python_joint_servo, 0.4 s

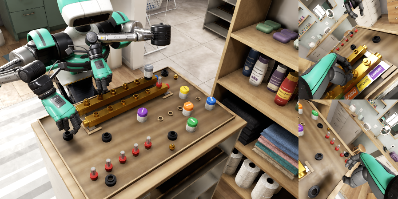R joints 111 67 -66 97 89 -81 11, 582 -299 1022, 0 0 -100, 94 35 0, 28, tips 15 25 124, 24 68 125, 6 68 126, -10 40 66, -21 39 59. L joints 122 15 -80 123 69 -99 95, 400 -83 961, 7 -1 -100, -98 17 -7, 9, tips 15 -36 123, 23 -60 125, 5 -60 125, -10 -43 56, -22 -42 51. Torso joints 131. Base. Camera 1216 -487 1707, -57 49 -66, 60 80 6
right.servo_j([1.935, 1.164, -1.152, 1.697, 1.547, -1.422, 0.184])
right.gripper.move(0.028)
right.move_thumb(0.015, 0.025, 0.124)
right.move_index(0.024, 0.068, 0.125)
right.move_middle(0.006, 0.068, 0.126)
right.move_ring(-0.010, 0.040, 0.066)
right.move_little(-0.021, 0.039, 0.059)
left.servo_j([2.125, 0.265, -1.404, 2.142, 1.207, -1.720, 1.664])
left.gripper.move(0.009)
left.move_thumb(0.015, -0.036, 0.123)
left.move_index(0.023, -0.060, 0.125)
left.move_middle(0.005, -0.060, 0.125)
left.move_ring(-0.010, -0.043, 0.056)
left.move_little(-0.022, -0.042, 0.051)
torso.move(0.131)
base.move(0.000, 0.000, 0.000)

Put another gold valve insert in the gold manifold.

right.gripper.move(0.027)
right.move_thumb(0.015, 0.026, 0.124)
left.servo_j([2.130, 0.560, -1.250, 2.281, 1.334, -1.736, 1.478])
left.gripper.move(0.033)
left.move_thumb(0.015, -0.023, 0.124)
left.move_index(0.023, -0.071, 0.125)
left.move_middle(0.006, -0.071, 0.125)
left.move_ring(-0.010, -0.041, 0.062)
left.move_little(-0.021, -0.039, 0.056)
